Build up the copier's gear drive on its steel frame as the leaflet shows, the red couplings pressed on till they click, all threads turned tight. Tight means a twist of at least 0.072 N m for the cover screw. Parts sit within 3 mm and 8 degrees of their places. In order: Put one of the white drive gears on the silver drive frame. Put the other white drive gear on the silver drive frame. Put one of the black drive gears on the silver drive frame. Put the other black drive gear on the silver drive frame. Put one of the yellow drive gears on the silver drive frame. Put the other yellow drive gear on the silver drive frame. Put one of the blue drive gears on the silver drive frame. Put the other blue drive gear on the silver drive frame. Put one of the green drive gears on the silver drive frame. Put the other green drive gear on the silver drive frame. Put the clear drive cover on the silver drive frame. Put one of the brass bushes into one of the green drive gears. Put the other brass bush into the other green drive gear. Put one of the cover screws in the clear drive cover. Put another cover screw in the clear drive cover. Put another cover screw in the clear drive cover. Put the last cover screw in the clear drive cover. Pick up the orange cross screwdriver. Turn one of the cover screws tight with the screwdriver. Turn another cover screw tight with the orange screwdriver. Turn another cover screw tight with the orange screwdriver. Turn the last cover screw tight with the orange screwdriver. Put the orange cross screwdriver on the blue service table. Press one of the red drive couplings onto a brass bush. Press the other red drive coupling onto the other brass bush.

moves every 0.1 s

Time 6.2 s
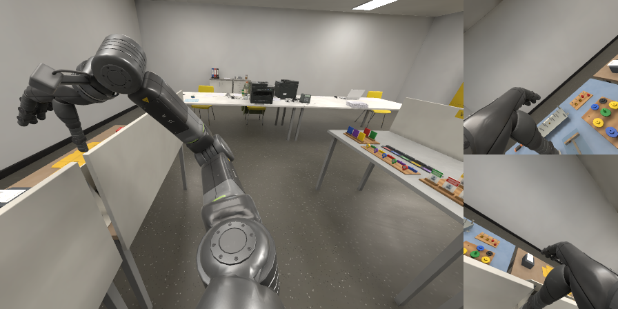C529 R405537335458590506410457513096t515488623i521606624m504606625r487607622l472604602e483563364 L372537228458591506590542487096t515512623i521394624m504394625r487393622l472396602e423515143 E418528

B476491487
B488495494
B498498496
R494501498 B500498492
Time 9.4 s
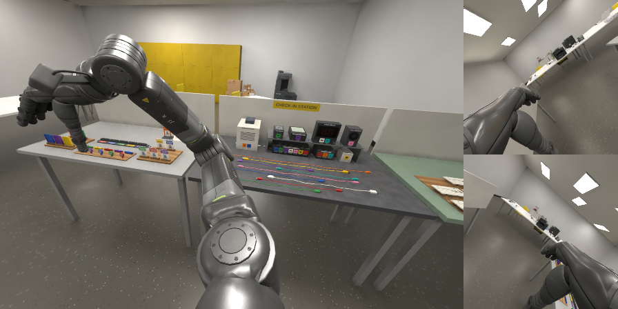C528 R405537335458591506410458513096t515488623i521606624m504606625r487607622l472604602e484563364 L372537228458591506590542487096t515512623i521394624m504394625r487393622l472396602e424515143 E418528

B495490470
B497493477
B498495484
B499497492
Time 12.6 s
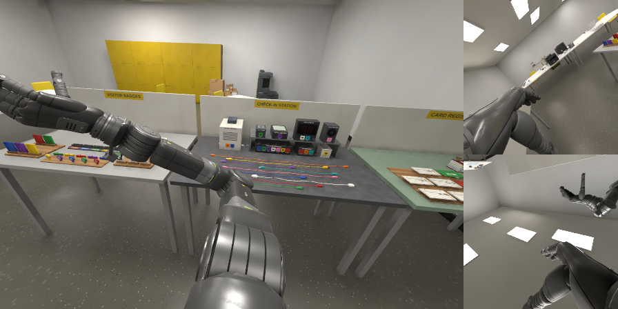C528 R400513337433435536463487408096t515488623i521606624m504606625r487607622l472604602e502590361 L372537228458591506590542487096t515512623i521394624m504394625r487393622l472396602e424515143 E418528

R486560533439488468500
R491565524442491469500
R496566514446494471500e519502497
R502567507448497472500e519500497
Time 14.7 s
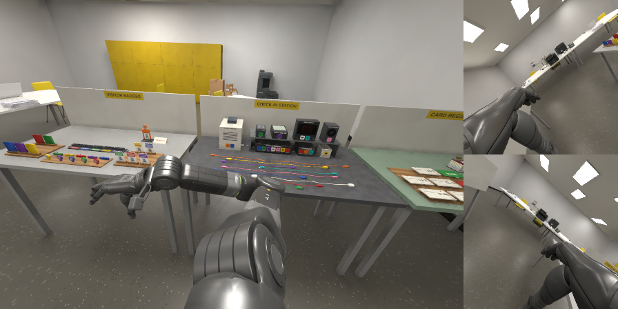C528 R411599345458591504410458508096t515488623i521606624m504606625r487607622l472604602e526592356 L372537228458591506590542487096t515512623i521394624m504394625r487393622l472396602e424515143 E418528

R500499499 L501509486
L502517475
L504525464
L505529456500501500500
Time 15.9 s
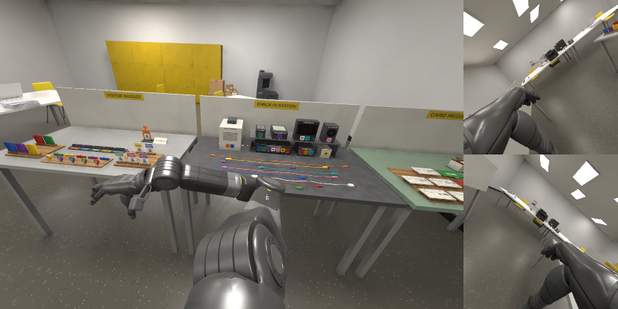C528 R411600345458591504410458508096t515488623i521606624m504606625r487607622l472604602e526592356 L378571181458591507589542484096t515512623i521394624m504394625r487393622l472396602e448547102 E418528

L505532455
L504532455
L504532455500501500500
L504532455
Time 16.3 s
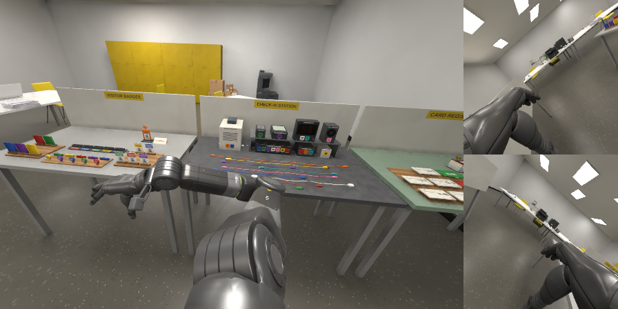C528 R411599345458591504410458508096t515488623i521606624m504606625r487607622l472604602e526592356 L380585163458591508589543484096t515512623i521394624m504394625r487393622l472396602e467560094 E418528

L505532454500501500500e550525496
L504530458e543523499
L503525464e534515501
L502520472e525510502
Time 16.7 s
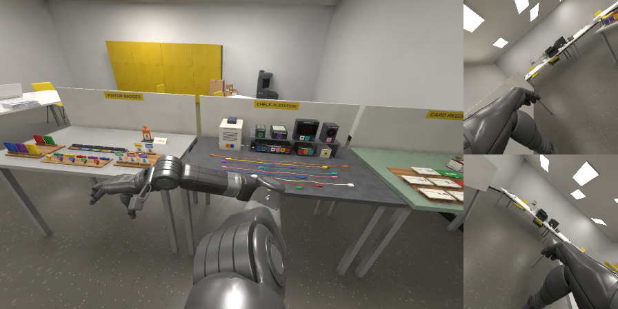C528 R411599345458591504410457508096t515488623i521606624m504606625r487607622l472604602e526592356 L381596147458590508589543483096t515512623i521394624m504394625r487393622l472396602e485569093 E418528

L501514480e518505501
L500509487
L500505494
hold
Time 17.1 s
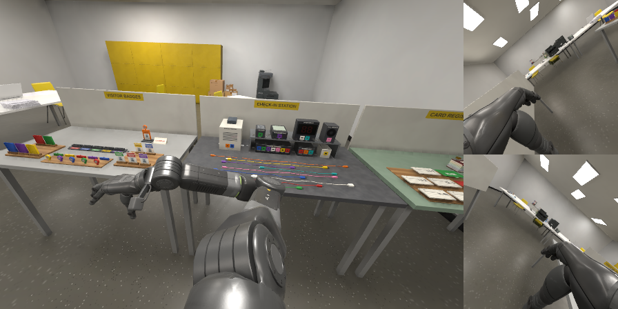C528 R411599345458591504410458508096t515488623i521606624m504606625r487607622l472604602e526592356 L382599142458590508589543483096t515512623i521394624m504394625r487393622l472396602e491571093 E418528

L499500500
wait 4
L498500502
hold
L498500502
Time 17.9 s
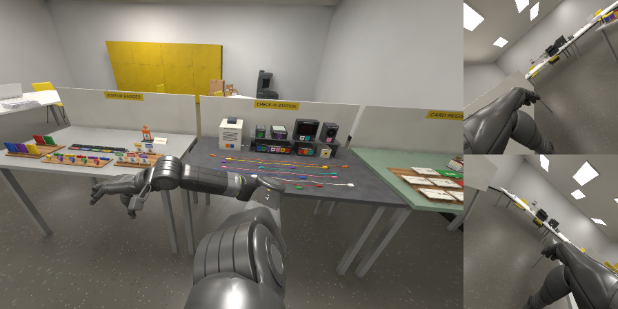C528 R411599345458591504410458508096t515488623i521606624m504606625r487607622l472604602e526592356 L382599142458591508589543483096t515512623i521394624m504394625r487393622l472396602e490570093 E418528

hold
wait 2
E506501
E523502
E551505
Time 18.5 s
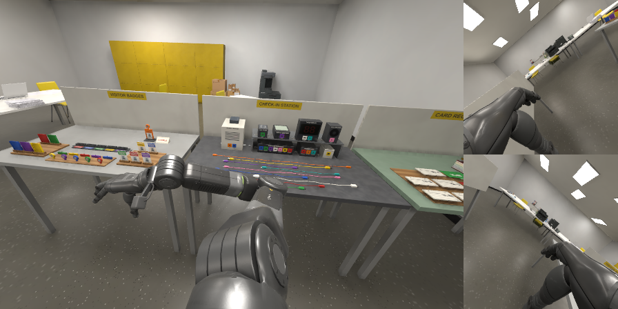C529 R414599347458591505410458511096t515488623i521606624m504606625r487607622l472604602e529592355 L379599146458590509588543481096t515512623i521394624m504394625r487393622l472396602e486570093 E420528

E583508
E613511
E637513
E651515
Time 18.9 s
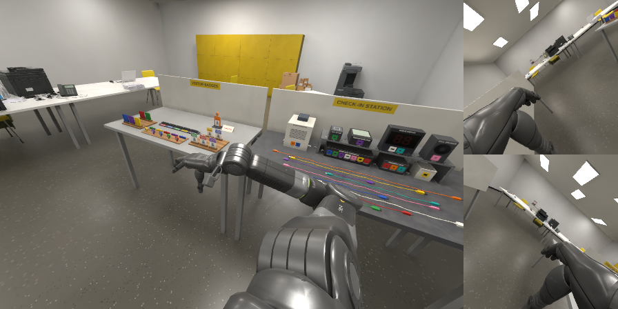C532 R471598370464591522423458547096t515488623i521606624m504606625r487607622l472604602e579590330 L355598202466590526572543446096t515512623i521394624m504394625r487393622l472396602e430569109 E444531

E657515
E652515
E638514
E616512
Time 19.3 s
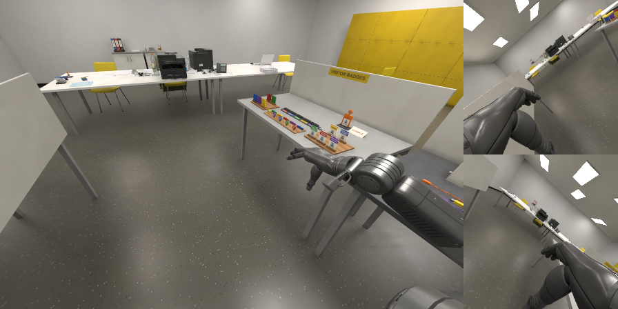C536 R563596355485591540468458585096t515488623i521606624m504606625r487607622l472604602e623589257 L367597294489591541523543413096t515512623i521394624m504394625r487393622l472396602e370567175 E482534

E586508
E553505
hold
hold
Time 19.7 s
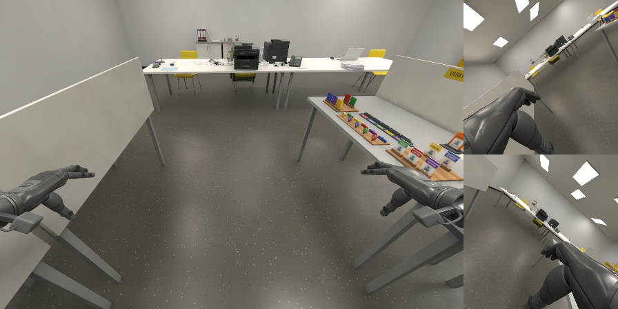C538 R597596330498591542495458590096t515488623i521606624m504606625r487607622l472604602e625588218 L392596329502591542496543410096t515512623i521394624m504394625r487393622l472396602e359567215 E499536

hold
hold
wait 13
B502500499
B507500499
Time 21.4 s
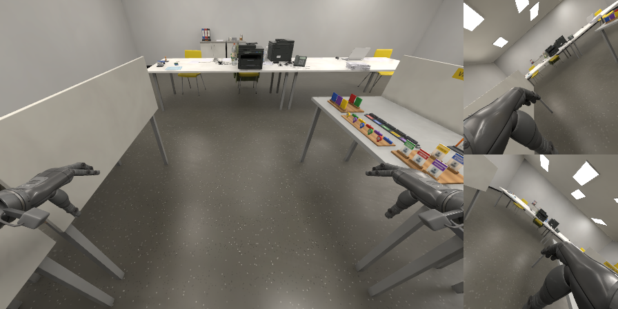C538 R598596328498590543496457590096t515488623i521606624m504606625r487607622l472604602e625588217 L393596330502590543495543410096t515512623i521394624m504394625r487393622l472396602e359567216 E500536

B513500500
B519500501
B524500500
B530501500
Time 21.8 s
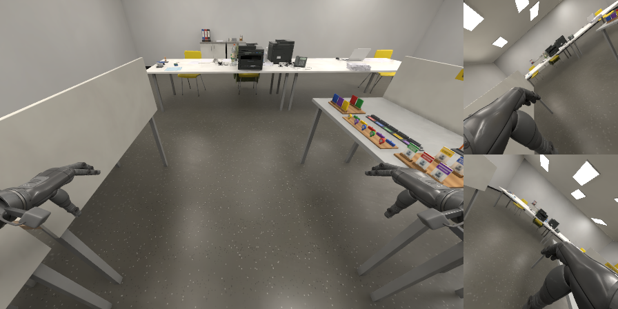C538 R598596329498591542496458590096t515488623i521606624m504606625r487607622l472604602e625588217 L393596331502590542495543410096t515512623i521394624m504394625r487393622l472396602e359566217 E500536

B535501500
B540501501
B544501500
B548501500
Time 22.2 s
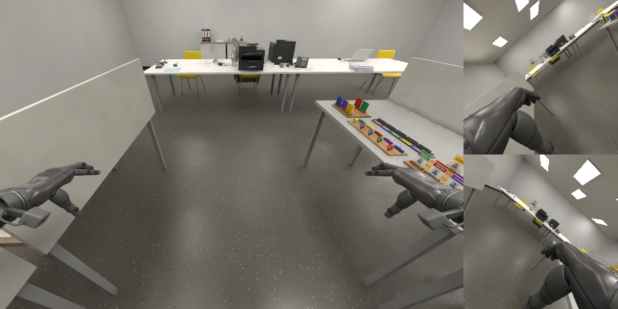C538 R598596329498591542496457590096t515488623i521606624m504606625r487607622l472604602e625588217 L393596331502590543495543410096t515512623i521394624m504394625r487393622l472396602e359567217 E500536

B552501500
B556501501
B560501500
B563501500
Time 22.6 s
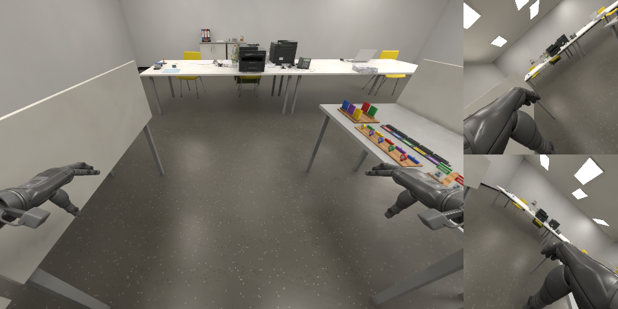C538 R598596329498590543496457590096t515488623i521606624m504606625r487607622l472604602e625588217 L393596330502590543495543410096t515512623i521394624m504394625r487393622l472396602e359567217 E500536

B566501500
B568501501
B571501501
B572501500
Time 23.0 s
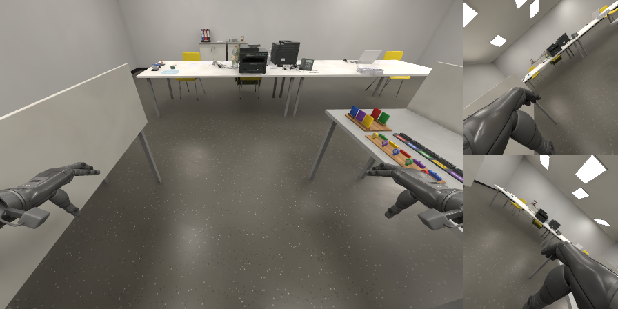C538 R598596329498591542496457590096t515488623i521606624m504606625r487607622l472604602e625588217 L393596330502590542495543410096t515512623i521394624m504394625r487393622l472396602e359567217 E500536

B573501500
B573501500
B574502501
B574502501
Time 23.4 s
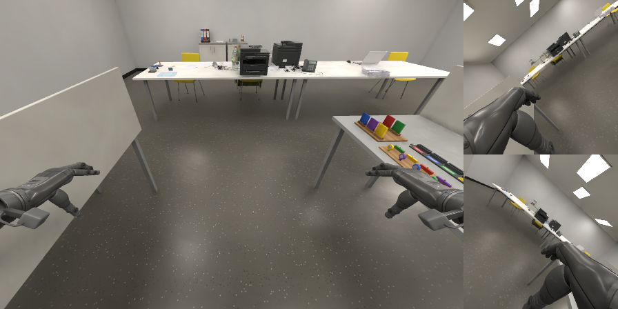C538 R598596328498591542496458590096t515488623i521606624m504606625r487607622l472604602e625588216 L393596330502591542495542410096t515512623i521394624m504394625r487393622l472396602e359567216 E500536

B574501501
B573501500
B572501500
B570501500
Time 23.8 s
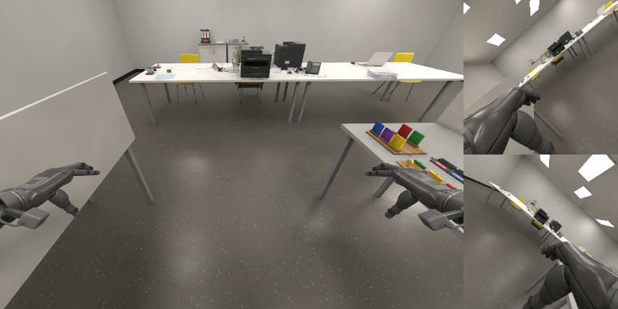C538 R598596328498591542496458590096t515488623i521606624m504606625r487607622l472604602e625588217 L393596330502590543495543410096t515512623i521394624m504394625r487393622l472396602e359567216 E500536

B566501500
B564501500
B561501501
B558501501
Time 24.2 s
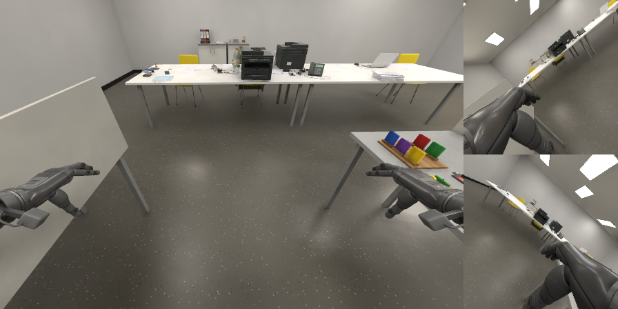C538 R598596328498591542496458590096t515488623i521606624m504606625r487607622l472604602e625588216 L393596330502591542495543410096t515512623i521394624m504394625r487393622l472396602e359567216 E500536

B554501500
B550501500
B546501500
B541501500
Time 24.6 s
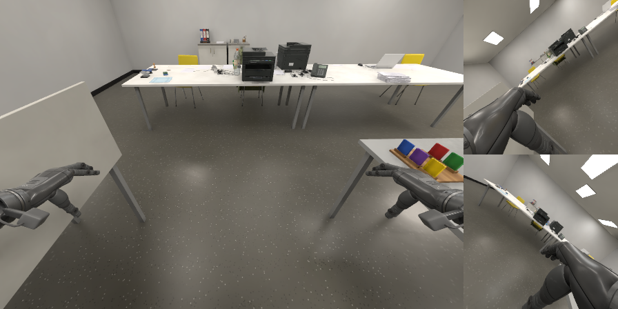C538 R598596328498591542496458591096t515488623i521606624m504606625r487607622l472604602e625588216 L393596330502591542495542410096t515512623i521394624m504394625r487393622l472396602e359567215 E500536

B537501500
R500499500 B531500501
B527500500
B521500500
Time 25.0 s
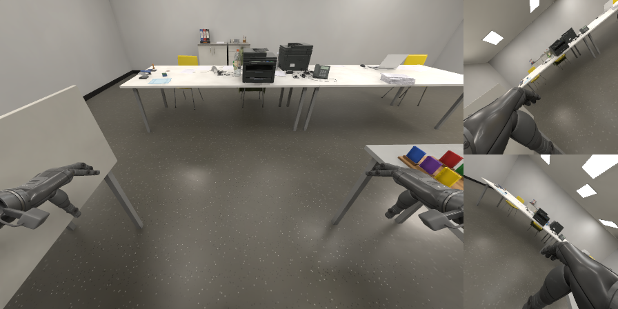C538 R598596328498591542496458591096t515488623i521606624m504606625r487607622l472604602e625588216 L393596330502591542495542410096t515512623i521394624m504394625r487393622l472396602e359567215 E500536

B515501500
B510500500
hold
B503500500
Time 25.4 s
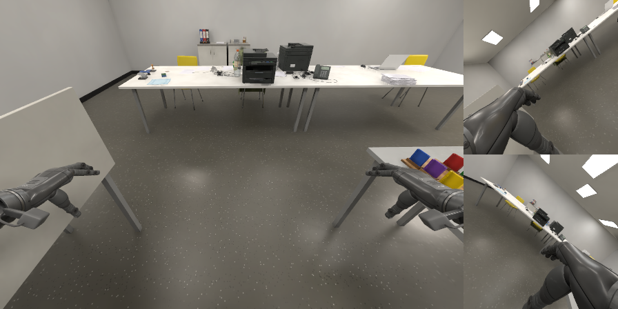C538 R598596328498591542496458591096t515488623i521606624m504606625r487607622l472604602e625588216 L393596330502591542495542410096t515512623i521394624m504394625r487393622l472396602e359567215 E500536

B506501501
B513500501
B519500500
L500501506499501500500 B524500500
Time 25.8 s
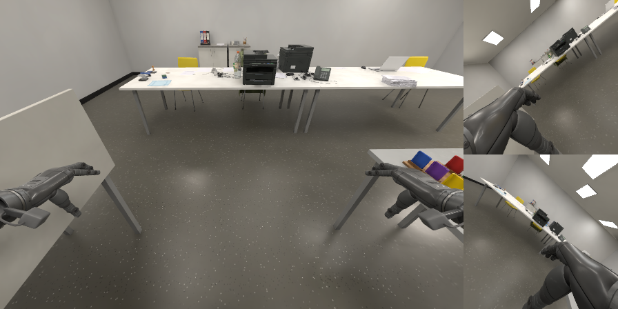C538 R598595329498590543496457590096t515488623i521606624m504606625r487607622l472604602e625588218 L393596331502590543495543410096t515512623i521394624m504394625r487393622l472396602e359567218 E500536

B529501500
B534501501
B539501501
B543501501
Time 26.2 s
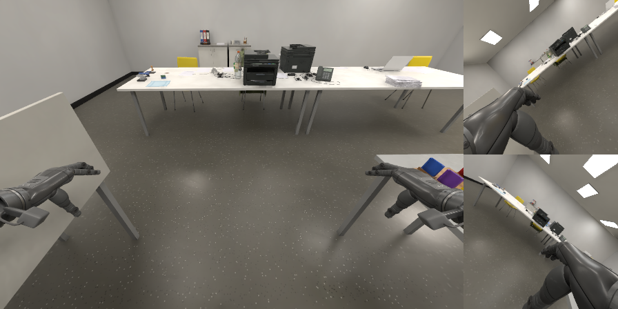C538 R598595329498590543496457590096t515488623i521606624m504606625r487607622l472604602e625588217 L393596331503591542495542410096t515512623i521394624m504394625r487393622l472396602e359566217 E500536

B548501501
B553501501
B556501501
B560501501
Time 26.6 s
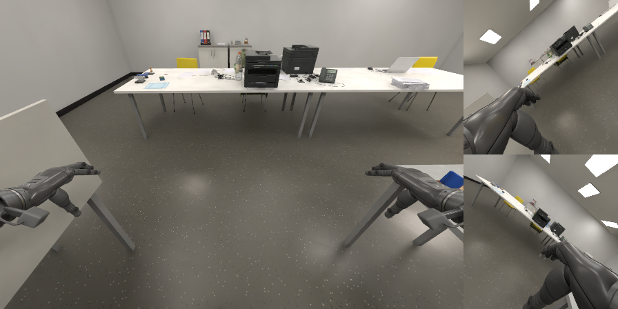C538 R598596329498591542496458590096t515488623i521606624m504606625r487607622l472604602e625588217 L393596331503591542495542409096t515512623i521394624m504394625r487393622l472396602e359566217 E500536

B563501501
B566501501
B568501501
B571501501
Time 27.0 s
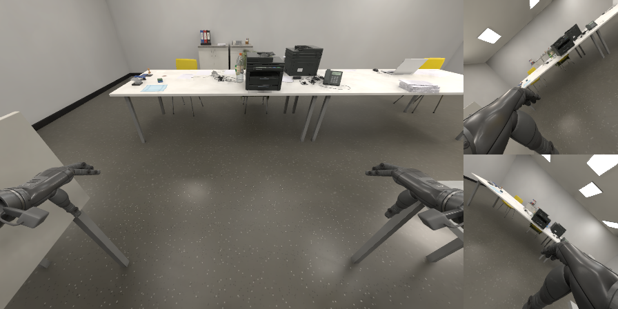C538 R598596329498591542496458590096t515488623i521606624m504606625r487607622l472604602e625588217 L393596330503591542495542410096t515512623i521394624m504394625r487393622l472396602e359566217 E500536

B573501501
B573501502
B573501502
B574502501
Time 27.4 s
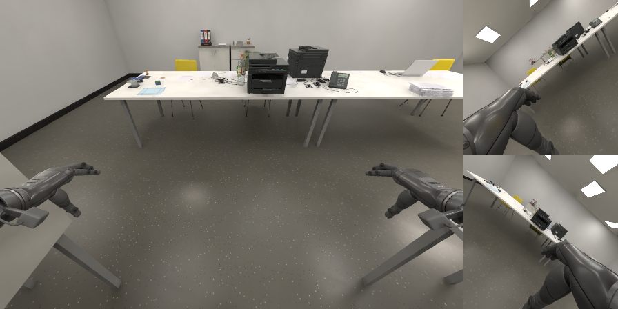C538 R598596328498591542496458590096t515488623i521606624m504606625r487607622l472604602e625588216 L393596330503591542495542409096t515512623i521394624m504394625r487393622l472396602e359566216 E500536

B574502501
B573501501
B573501502
B572501501
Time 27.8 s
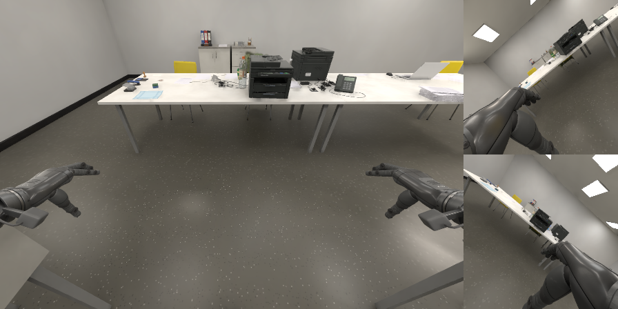C538 R598595328498591542496458590096t515488623i521606624m504606625r487607622l472604602e625588217 L393596330503591542495542410096t515512623i521394624m504394625r487393622l472396602e359566216 E500536

B569501501
L500500500 B567501501
B564502502
B561501501
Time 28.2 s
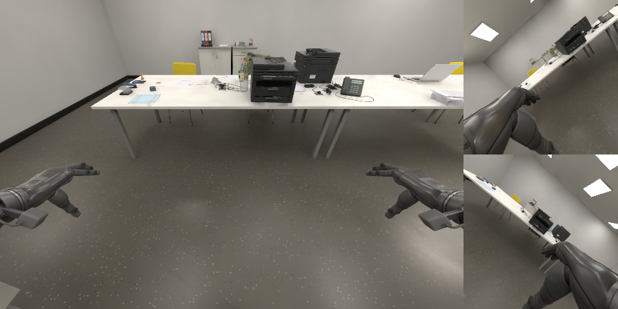C538 R598596328498591542496458590096t515488623i521606624m504606625r487607622l472604602e625588216 L393596330503591542495542409096t515512623i521394624m504394625r487393622l472396602e359566216 E500536

B557501501
B554501501
B551501501
B545501501
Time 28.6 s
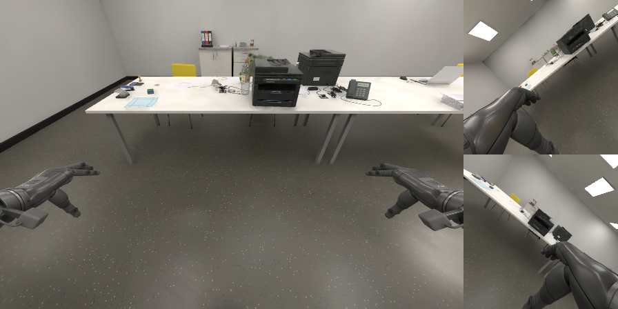C538 R598596328498591542496458590096t515488623i521606624m504606625r487607622l472604602e625588216 L393596330503591542495542409096t515512623i521394624m504394625r487393622l472396602e359566216 E500536

B540501501
B536501501
B531500500
B526500500
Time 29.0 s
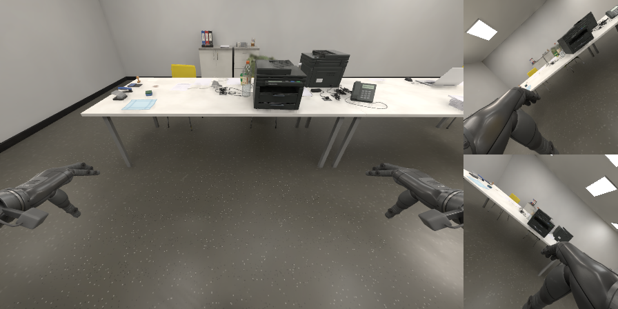C538 R598596328498591542496458591096t515488623i521606624m504606625r487607622l472604602e625588216 L393596330503591542495542409096t515512623i521394624m504394625r487393622l472396602e359566215 E500536

B521500500
B515500501
B509500500
B504500500
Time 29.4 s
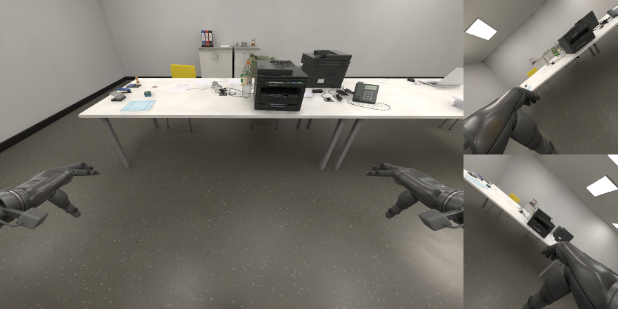C538 R598596328498591542496458591096t515488623i521606624m504606625r487607622l472604602e625588216 L393596330503591542495542409096t515512623i521394624m504394625r487393622l472396602e359566215 E500536

B504501503
B509501510
B517501517
B524501524
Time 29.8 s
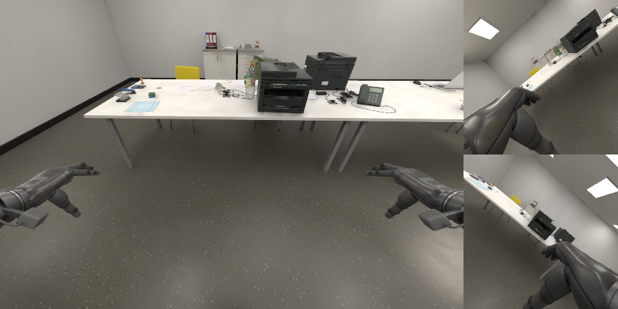C538 R598595329498590543496457590096t515488623i521606624m504606625r487607622l472604602e625588219 L393596331503590543495543410096t515512623i521394624m504394625r487393622l472396602e359567218 E500536

B531502530
B538503536
B543503541
B549504547
